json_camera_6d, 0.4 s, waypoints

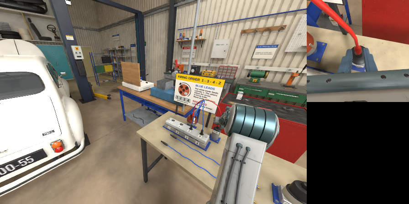R 508 171 784, 31 36 88, 90 19 -39, 23. Base. Camera 655, 0 -90 -43
{"arm": {"position": [0.508, 0.171, 0.784], "rotation": [0.303, -0.916, 0.265, 0.902, 0.185, -0.390], "gripper": 0.023}, "base": [0.000, 0.000, 0.000]}

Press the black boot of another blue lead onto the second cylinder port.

{"arm": {"position": [0.498, 0.160, 0.756], "rotation": [0.303, -0.915, 0.266, 0.902, 0.186, -0.389], "gripper": 0.023}, "base": [0.000, 0.000, 0.000]}
